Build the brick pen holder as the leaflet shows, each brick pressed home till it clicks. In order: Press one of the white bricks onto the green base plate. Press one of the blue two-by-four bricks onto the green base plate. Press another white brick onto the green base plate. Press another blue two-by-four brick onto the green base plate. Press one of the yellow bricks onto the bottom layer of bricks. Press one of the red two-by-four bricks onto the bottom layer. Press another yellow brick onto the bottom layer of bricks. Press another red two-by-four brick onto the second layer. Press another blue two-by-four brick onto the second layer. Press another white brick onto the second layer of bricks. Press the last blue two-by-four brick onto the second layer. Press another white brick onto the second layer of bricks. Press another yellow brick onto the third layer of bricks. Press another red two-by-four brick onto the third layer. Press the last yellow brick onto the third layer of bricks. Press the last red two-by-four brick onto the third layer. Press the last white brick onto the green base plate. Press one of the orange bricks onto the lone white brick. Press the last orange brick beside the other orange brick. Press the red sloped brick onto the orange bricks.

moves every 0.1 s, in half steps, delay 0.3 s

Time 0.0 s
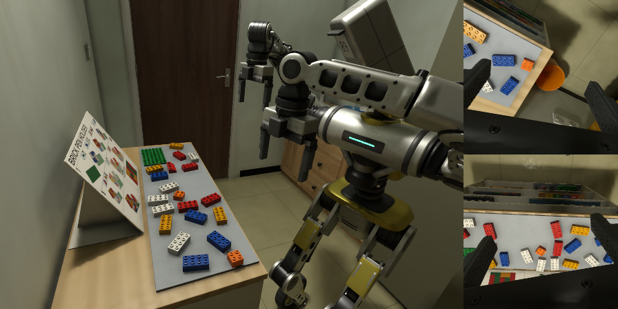C525 R517552452500600500560500420110e546515516 L529567373500600500560500420110e589523334

hold
B500500497
B500500490
B500500480
B500500470
R500500502 B500500461
L500500502 B500500453
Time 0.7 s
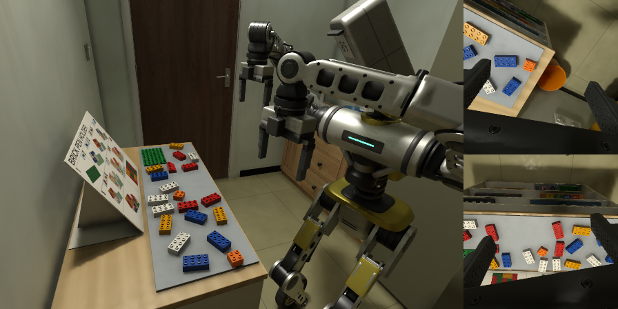C525 R518552453500600500559500419110e547515517 L529567374500600500559500419110e588523335

B500500445
L498500502 B500500438
B500500432
R500500502 B500500428
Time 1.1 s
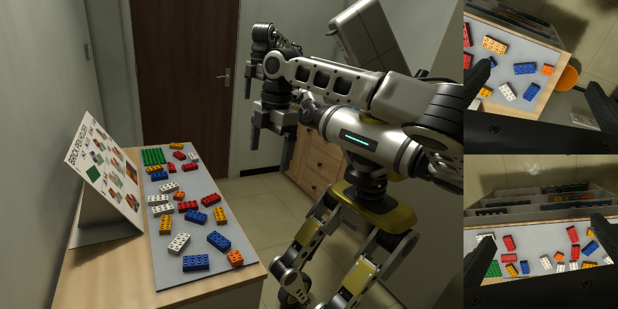C525 R521552465500600500550500413110e558515524 L523567384500600500550500413110e578523338

B500500425
B500500422
B500500421
B500500422
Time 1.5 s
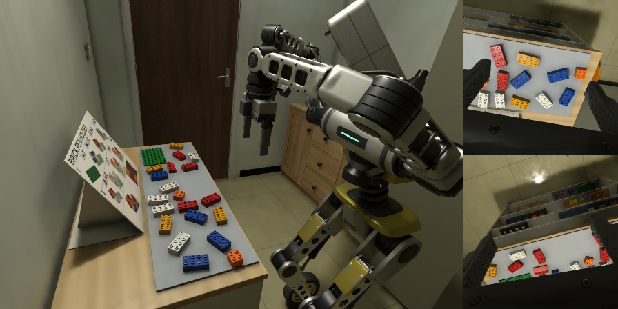C525 R533552486500600500528500404110e579516534 L516567407500600500528500404110e560523348

B500500424
B500500427
B500500432
B500500437
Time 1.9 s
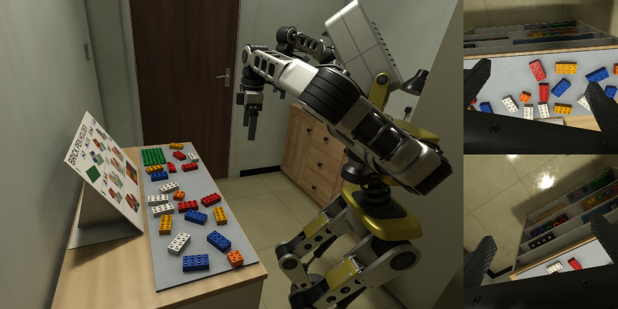C525 R549552504500600500504500400110e606516539 L514567432500600500504500400110e543523364

B500500443
B500500451
R500500498 B500500459
L500500498 B500500468
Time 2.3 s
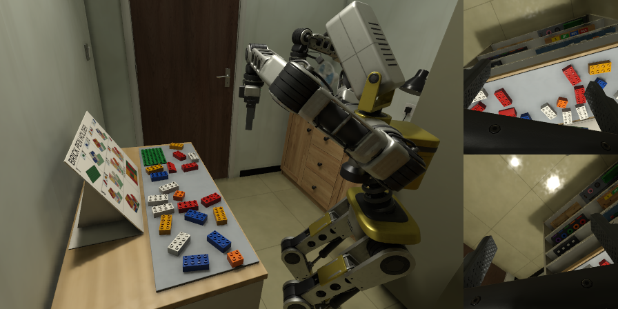C525 R567552516500600500483500401110e630516539 L517567453500600500483500401110e531523380

B500500477
R498500500 B500500487
L500500498 B501500499
B505500514
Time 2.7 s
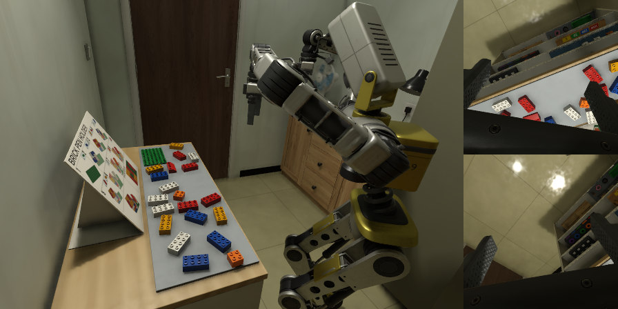C525 R577552520500600500472500404110e645516536 L521567464500600500472500404110e526523392

R498500498 B512500530
L496500498 B519501545
B523501557
R496500498 B525501563
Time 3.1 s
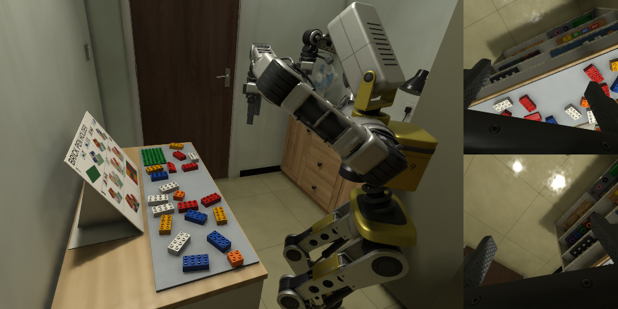C525 R575552520500600500473500404110e644516536 L519567462500600500473500404110e525523392

B526502564
B524502559
B520501550
B514500536
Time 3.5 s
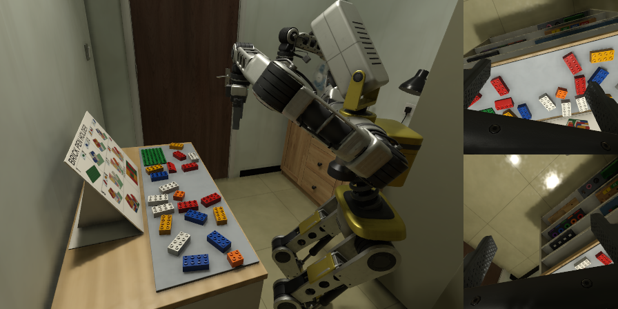C525 R548552514500600500491500400110e617515541 L504567447500600500491500400110e522523380

R504500502 B507500519
R504500502 L502500502
B500500501
R502500502 L500500502 B501500502
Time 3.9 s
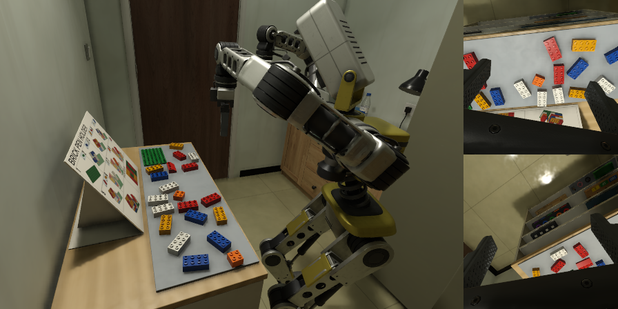C525 R529553505500600500504500400110e590515542 L494567433500600500504500400110e522523368

B502500504
B503500506
B503500508
B504500509
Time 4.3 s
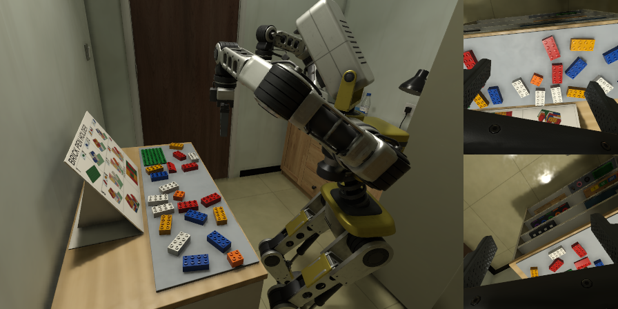C525 R528552505500600500505500400110e588515542 L494567433500600500505500400110e522523367

B504500510
B505500511
B505500512
B505500513
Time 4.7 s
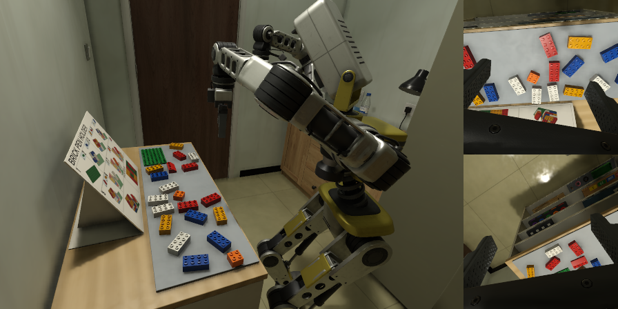C525 R526552504500600500507500400110e584515542 L493567431500600500507500400110e522523365

B505500514
B506500515
B507500516
B507500516
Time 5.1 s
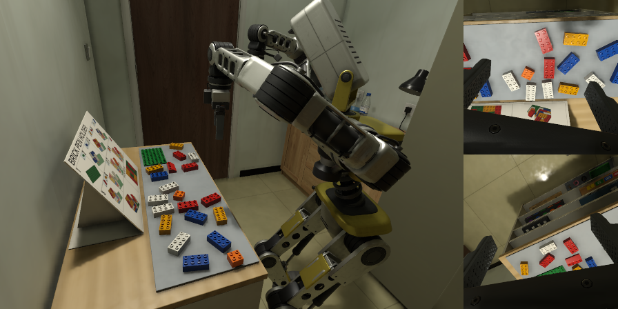C525 R520552501500600500512500401110e578515541 L490567426500600500511500401110e522523363

B507500517
B507500517
B507501517
B507501517
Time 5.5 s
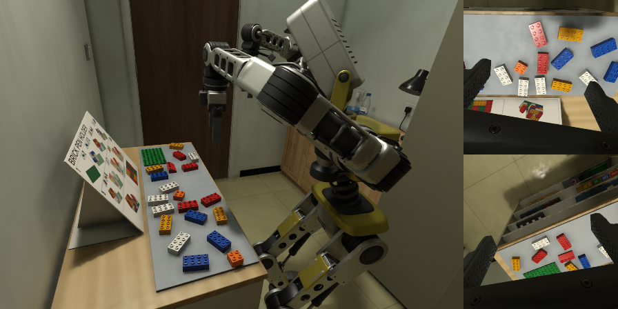C525 R514553497500600500516500401110e570515540 L487567421500600500516500401110e523523359

B506500517
B506500517
B507500517
B507500516
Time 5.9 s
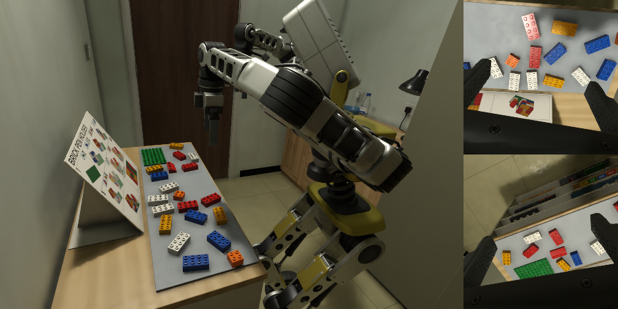C525 R507552492500600500522500402110e561515538 L485567414500600500522500402110e523523355

B506500516
B506500515
B506500514
B505500513
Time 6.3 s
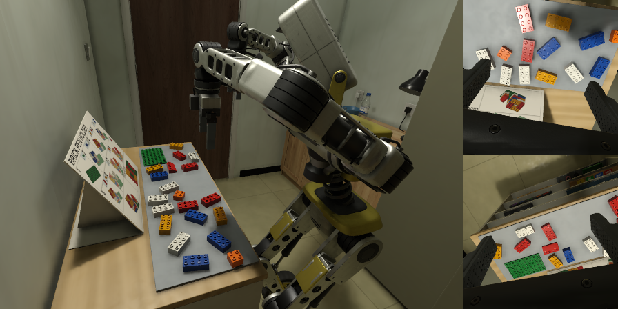C525 R501553487500600500527500404110e552515536 L483568409500600500527500404110e524523351

B505500512
B504500511
B504500509
B503500508
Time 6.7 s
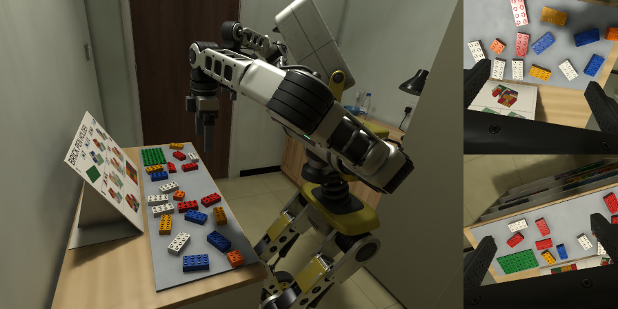C525 R496553483500600500531500405110e545515534 L481567404500600500531500405110e525523348

B503500507
B502500506
B502500504
B501500502
